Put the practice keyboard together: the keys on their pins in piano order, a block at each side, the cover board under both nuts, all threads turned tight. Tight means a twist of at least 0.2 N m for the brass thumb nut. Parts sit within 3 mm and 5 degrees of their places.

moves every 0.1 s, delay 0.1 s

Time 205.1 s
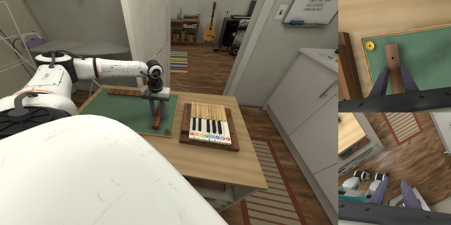C544 R591570215500600500566501425040e604535148 L484622370500600500401500516035e417541339 E548544

L501462500
L504456499
L515460496e509493506
L533471493e525495514
L548483490
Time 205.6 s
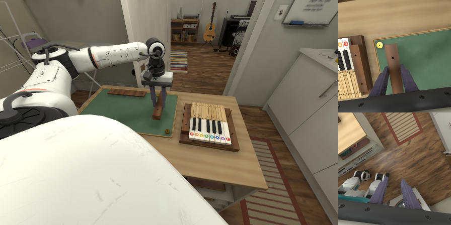C544 R591571215500600500566501425040e605535148 L489602369500600500401500516035e418539340 E548544

L556493488
L560498487501501499500
L561500487501501499500
L560500486
L560500486500501499500e554499503
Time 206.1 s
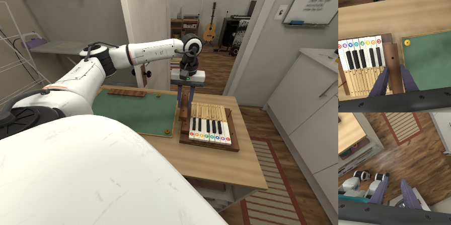C544 R591571215500600500566500425040e604535148 L520599362499600500401499516035e444539348 E548544

L560500487e557496499
L560500487
L560500487501501499500
L560499487
L557500488
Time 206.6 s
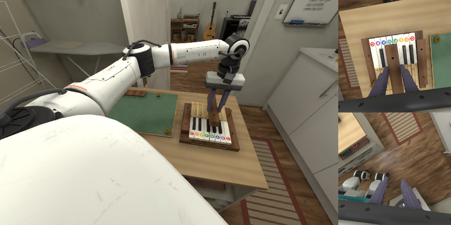C544 R591570215500600500566500425040e605534148 L557598353499600499402499518035e483537344 E548544

L553501489
L542504491501501499500
L529509495
L516511498
L506510500
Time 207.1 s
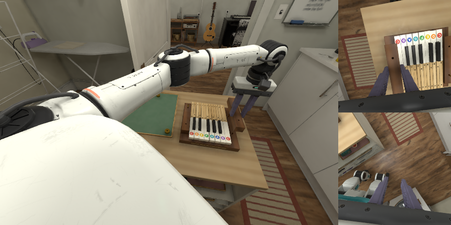C544 R591570215500600500566500425040e604534148 L576601349500600500402500519035e502537333 E548544

L501507501
hold
hold
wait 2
L501501500
L501503499
